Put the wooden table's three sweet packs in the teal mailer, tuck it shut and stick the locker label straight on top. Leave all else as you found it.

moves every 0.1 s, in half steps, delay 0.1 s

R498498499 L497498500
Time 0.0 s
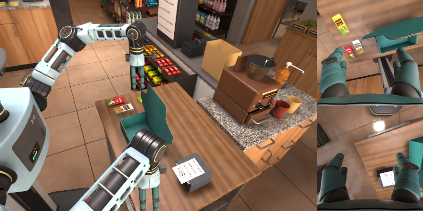C542 R496647319500600500485500599112t519434631i519566631m481566631r481434631e446604262 L480625441500600500515500401112t519566631i519434631m481434631r481566631e406587458

R498496499 L497496500
R498488499e503488502 L498488499e504488498
R497474500e502474501 L497474498e504474498
R497458500e502458501 L497458498e504458498
R496446499e500448503 L496446499e504450498
R496432499e502442504 L497432500e505444494
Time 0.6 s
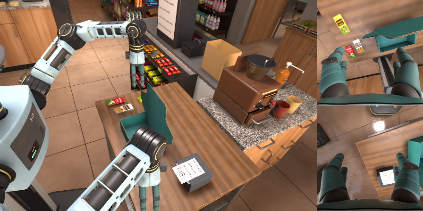C542 R496642319500600500485500599112t519434631i519566631m481566631r481434631e446599262 L480620441500600500515500401112t519566631i519434631m481434631r481566631e406582458

R498432499e502442504 L497432500e505442494
R498436499e502444504 L498436499e504442495
R498442499e502444504 L498442499e504444498
R497444500e502444504 L498444499e504444498
R497444500e502444504 L497444500e504444498
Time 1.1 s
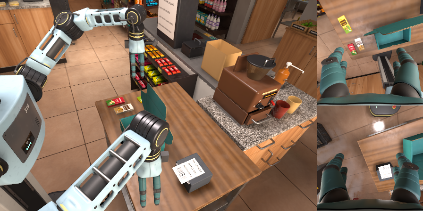C542 R496629319500600500485500599112t519434631i519566631m481566631r481434631e446587263 L480607441500600500515500401112t519566631i519434631m481434631r481566631e407570458

R497442500e502444504 L497442500e504446498
R497442500e500446503 L496442499e504446498
R498444499e502446501 L496444499e504446498
R498446499e502446501 L497446498e504446498
R497446498e502446501 L498446499e504446498
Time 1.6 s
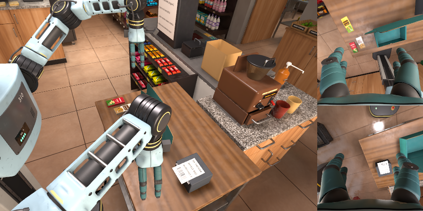C542 R496618319500600500485500599112t519434631i519566631m481566631r481434631e446575263 L479596441500600500515500401112t519566631i519434631m481434631r481566631e407559458

R496444499e502446501 L498444499e504446498
R496442499e503444502 L497442500e504444498
R497444500e503444502 L497444500e503444500
R498452499e502446501 L497452500e502444501
R498464499e502456501 L496464499e502456501
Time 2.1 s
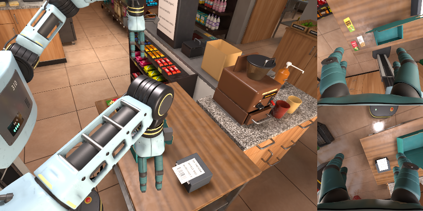C542 R496607319500600500485500599112t519434631i519566631m481566631r481434631e446564263 L480585441500600500515500401112t519566631i519434631m481434631r481566631e407547458

hold
hold
L498496499
hold
hold
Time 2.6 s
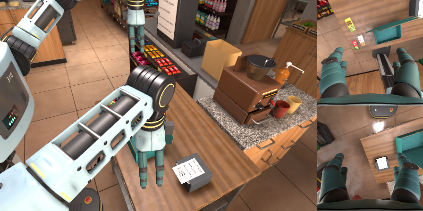C542 R496604319500600500485500599112t519434631i519566631m481566631r481434631e446561262 L480581441500600500515500401112t519566631i519434631m481434631r481566631e406544458

hold
hold
B503499508
B508498522
B514497538
B519496551
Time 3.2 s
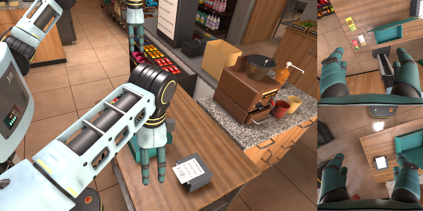C542 R499603324500600500481500598112t519434631i519566631m481566631r481434631e454561267 L477581445500600500520500402112t519566631i519434631m481434631r481566631e404544460

R502500504 B523495562
B526495569
B527495570
B525495567
B522496560
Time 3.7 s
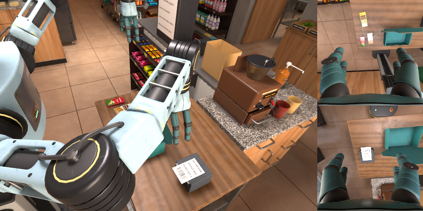C542 R516604357500600500458500591112t519434631i519566631m481566631r481434631e486561292 L466581470500600500542500409112t519566631i519434631m481434631r481566631e389544466

B518497549
B513497534
B506498518
hold
hold
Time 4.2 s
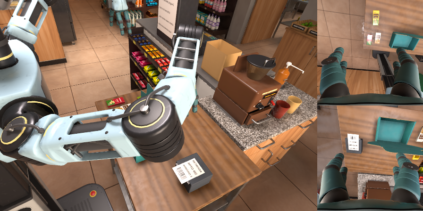C542 R521603378500600499446500584112t519434631i519566631m481566631r481434631e498561305 L456582483500600500554500416112t519566631i519434631m481434631r481566631e382544468

hold
hold
hold
R495502514514492508500t500507500i500493500m500493500r500507500 L527508485490502490500t500493500i500507500m500507500r500493500
R488500526532482517500t500512500i500488500m500488500r500512500 L554514463480502477500t500488500i500512500m500512500r500488500
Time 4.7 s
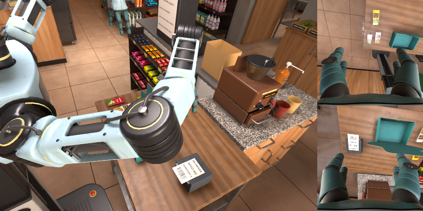C542 R521603377500600500446500584112t519434631i519565631m481565631r481434631e497561305 L456581482500600500554500416112t519566631i519434631m481434631r481566631e383544468

R479492544559472525500t500511500i500489500m500489500r500511500 L590516435464502462500t500488500i500512500m500512500r500488500
R478482559579466528500t500511499i500489499m500489499r500511499 L617514416452500448500t500489500i500511500m500511500r500489500
R483462568595468525500t500511500i500489500m500489500r500511500 L639504407441496439500t500489500i500511500m500511500r500489500e535542517
R494444571603472521500t500511500i500489500m500489500r500511500 L647492406434488435500t500489500i500511500m500511500r500489500
R509422567608482510500t500512500i500488500m500488500r500512500 L650474416429478435500t500499500i500505500m500505500r500495500
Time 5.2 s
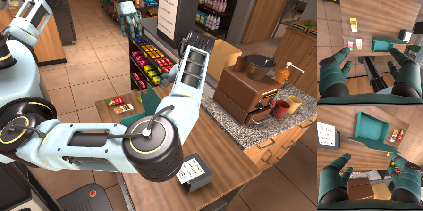C542 R517600389479588542435456561078t519453631i519548631m481548631r481452631e498570296 L478584468528592472548461421079t519547631i519452631m481452631r481548631e389551471

R526404558612494502500t500512500i500489500m500489500r500511500 L647458429424470434500t500493500i500512500m500512500r500488500
R548390542612508492500t500512500i500489500m500489500r500511500 L642446453420460436500t500496500i500504500m500504500r500496500
R572382525608524487500t500512500i500488500m500488500r500512500 L637440476418452442500i500503500m500503500r500497500
R596382503600542481500t500512500i500488500m500488500r500512500 L626442510418442450500t500491499i500514498m500514498r500486498
R619390483593558478500t500512500i500488500m500488500r500512500 L615450538417436457500t500500499i500500499m500500499r500500499
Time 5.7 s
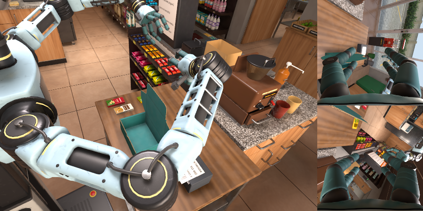C542 R525579401481537591432428515043t519472631i519532631m481532631r481468631e496581286 L509575456570548446534412466063t519540631i519461632m481461632r481540631e396562474

R638410457575572477500t500506500i500487500m500487500r500513500 L600466567418430465500t500502500i500497500m500497500r500503500
R645436439559582479500t500505500i500494500m500494500r500506500 L586482586422430473500
R624468436537574485500i500494500m500494500r500506500 L560500586435438483500
R595492442519562492500t500506498i500493497m500493497r500507497 L537512576450450490500
R570508451507550498500t500501499i500498499m500498499r500502499 L524518564461458495500
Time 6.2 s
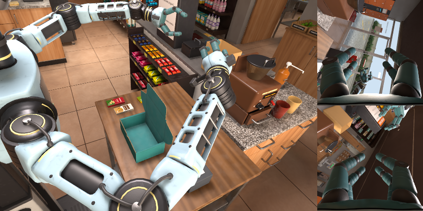C542 R553564392529494595429432517020t519482631i519519631m481519631r481481631e492585279 L529569470595509470517405527064t519540631i519460631m481460631r481540631e400572474

R558514457503544500500t500499500 L518522559466464499500
R552520459499540502500t500498501i500501501m500501501r500499501 L515526557467466500500
R546532457492538504500 L512534557466466502500
R544544453487538507500e480406500 L506542558466464504500
R544554446480540510500e481416505 L503546558468464506500
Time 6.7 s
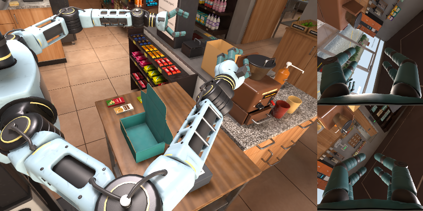C542 R565569384555494583437432536018t519483631i519517631m481517631r481483631e489570276 L533574482600504493507415553064t519540631i519460631m481460631r481540631e402574474

R543560444477540510500e487436510 L502550560467464507500
R533574444469538514500e491458508 L498564562464462510500
R521594446460536520500e496482505 L493582565459458514500
R506614449451532528500e500496503 L486598567455454519500
R482636451439524537500e502502501 L475622566451448525500e536466470
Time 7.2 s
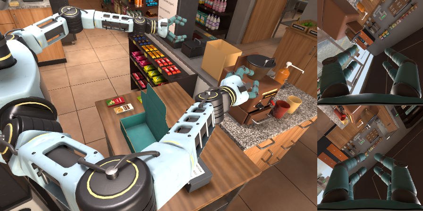C542 R573583373575513565456436563018t519483631i519517631m481517631r481483631e486564276 L534588495598512517495432573064t519540631i519460631m481460631r481540631e405571472

R455652453429514544500e503502502 L462640566446444531500e541468463
R426658456424502547500e504512501 L447654555445444536500e542478464
R402654460421490550500e509524502 L437660543444446540500e537496471
R381642464423476554500e512538501 L427664522446450544500e524522488
R366628468425466556500e513544503 L420666502446454547500e509552504
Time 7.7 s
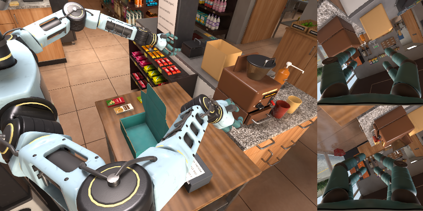C542 R563614363568561541475466591018t519483631i519517631m481517631r481483631e487568274 L525618508580543541476460589064t519540631i519460631m481460631r481540631e411569467

R352610467429456557500e513546503 L413666482445460549500e498574516
R342594467433448557500e514534508 L407660467444464550500e493582515
R335576462437440560500 L400648453444466550500
R335562459441436558500 L397640441445468551500
R352542460450440552500 L392628427444472553500
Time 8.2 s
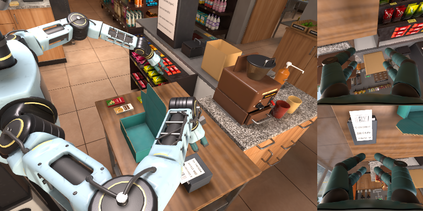C542 R531636355526595518452497588018t519483631i519517631m481517631r481483631e489574275 L507651504548580535460484590064t519540631i519460631m481460631r481540631e410582470

R380526466462448544500 L394616419446474554500
R423512479477466530500 L405594420451480548500
R460504490488482516500 L421570429460484540500
L448542453473490525500
hold
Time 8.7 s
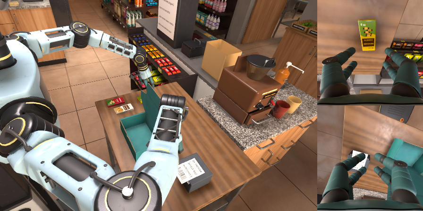C542 R512641349500600500430500571018t519483631i519517631m481517631r481483631e490574276 L488673488514599510449499586064t519540631i519460631m481460631r481540631e410590470

hold
L495500496
hold
hold
hold
hold
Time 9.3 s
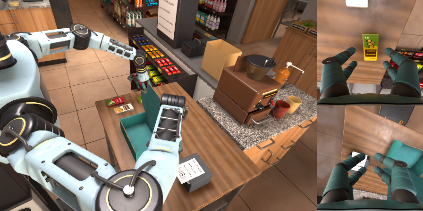C542 R512641349500600500429500571018t519483631i519517631m481517631r481483631e490574277 L486674486510599506447500585064t519540631i519460631m481460631r481540631e410590470

R496498499 L496498499
hold
L494498501
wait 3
L497520498e512510491
L497544498e517524485
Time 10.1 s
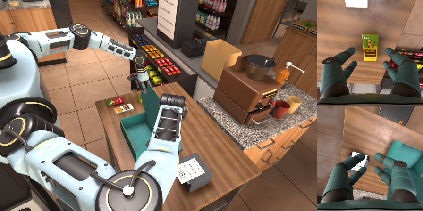C542 R512641349500600500429500571018t519483631i519517631m481517631r481483631e490574276 L485674486510599506447500585064t519540631i519460631m481460631r481540631e410591470

L496568495e523538477
L497578498
L497576498
L496568499
L497544498
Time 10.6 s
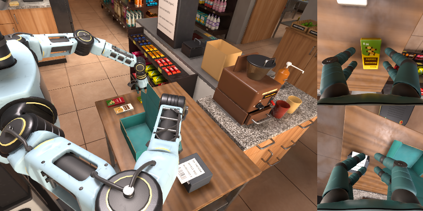C542 R512641349500600500429500571018t519483631i519517631m481517631r481483631e490574276 L485688486510599506447500585064t519540631i519460631m481460631r481540631e414599465

hold
hold
Lt500494500i500505500m500506500r500494500
Lt500488500i500512500m500512500r500488500
Lt500488500m500512500r500488500
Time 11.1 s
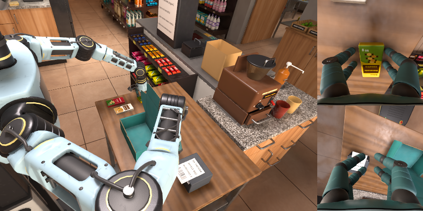C542 R512641349500600500429500571018t519483631i519517631m481517631r481483631e490574276 L485692486510599506447500585059t519537631i519462631m481462631r481538631e414601463

Lt500496500i500504500m500503500r500497500
Lt500497499i500506499m500505499r500495499
Lt500494499i500511498m500511498r500489498
Lt500492498i500514497m500514497r500486497
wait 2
L496468499
L494434498
L477400485
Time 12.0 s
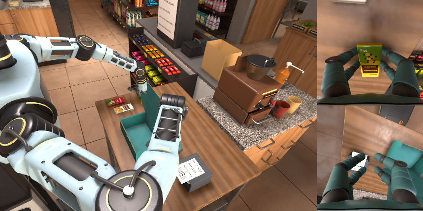C542 R512641349500600500429500571018t519483631i519517631m481517631r481483631e490574276 L485690486510599506447500585047t519531631i519468631m481469631r481532631e413599465

L451386465500504500500e437402560
L417398441500506500500
L390422421500508500500
L374444408499508502500
L373454400499510502500
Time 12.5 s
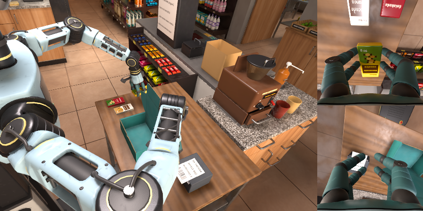C542 R512641349500600500429500571018t519483631i519517631m481517631r481483631e490574276 L473671476511599507450499587047t519531631i519468631m481469631r481532631e395581478

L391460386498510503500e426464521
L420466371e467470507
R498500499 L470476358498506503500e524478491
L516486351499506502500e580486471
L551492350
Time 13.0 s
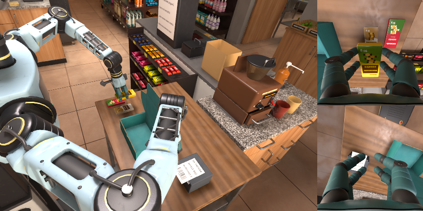C542 R511641349500600500429500571018t519483631i519517631m481517631r481483631e490574277 L456664452511599506455500589047t519531631i519468631m481469631r481532631e391575479

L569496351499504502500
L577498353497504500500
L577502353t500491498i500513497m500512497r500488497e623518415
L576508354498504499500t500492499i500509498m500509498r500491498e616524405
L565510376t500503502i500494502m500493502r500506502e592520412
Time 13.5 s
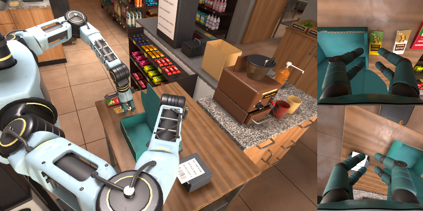C542 R512641349500600500429500571018t519483631i519517631m481517631r481483631e490574277 L471664422510599506457499590024t519521629i519482628m481483628r481518628e416577464

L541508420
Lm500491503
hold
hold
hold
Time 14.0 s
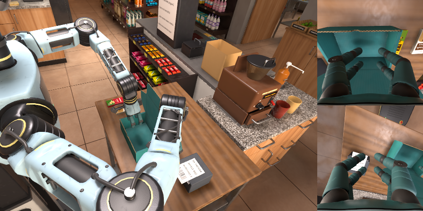C542 R512641349500600500429500571018t519483631i519517631m481517631r481483631e490574277 L478665409510599506458499591035t519526631i519475631m481475631r481525631e423579457

hold
L486500535498500503500t500497500i500502501m500503500r500499501
L472500569498498506500t500495500i500509501m500505500r500496501
R496498502 L459500607496498509500t500495500i500504500m500505500
L452500625494498511500t500495500i500506500m500505500r500495500e430496565
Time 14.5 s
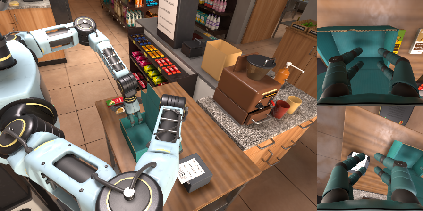C542 R512641349500600500429500571018t519483631i519517631m481517631r481483631e490574277 L476665416509600505458500591027t519522631i519479632m481478631r481523631e418579463

L449508632493498512500t500495500i500504500m500505500r500494500e424500563
L452522625493498512500t500497499i500506498m500505498r500494498e434508550
L464558596t500498500i500502500m500503500r500497500
L480590563498498506500t500497499i500505498m500505498r500495498
L493606532t500501500i500499500m500499500r500501500
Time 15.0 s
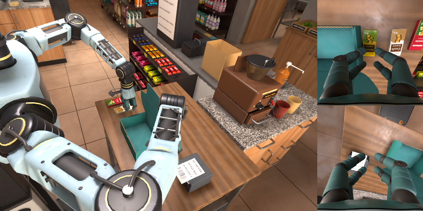C542 R511641349500600500429500571018t519483631i519517631m481517631r481483631e490574277 L467671439501600500457501590017t519517631i519484631m481484631r481516631e406582472

L500600510500500503500t500497499i500504499m500504499r500496499
L502580501t500500501i500498501m500499501r500501501
L500558497
L498534499i500498501
hold
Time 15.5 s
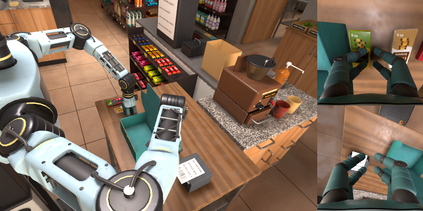C542 R512641349500600500429500571018t519483631i519517631m481517631r481483631e490574277 L467688442499600500456500590015t519516631i519485631m481485631r481515631e410592470

hold
Lm500498501
L497504500
Li500498501
L494504505m500497501
L489502514
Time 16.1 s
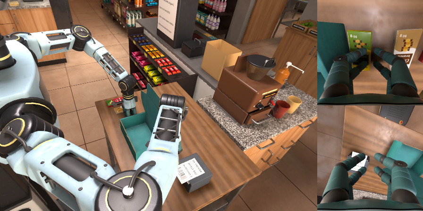C542 R512641349500600500429500571018t519483631i519517631m481517631r481483631e490574277 L467689442500600500457500590015t519516631i519485631m481485630r481515631e409592470

L486502525i500498501e492492507
L482502534m500498501
L478502539
L478504539
L481504531i500502500m500501500
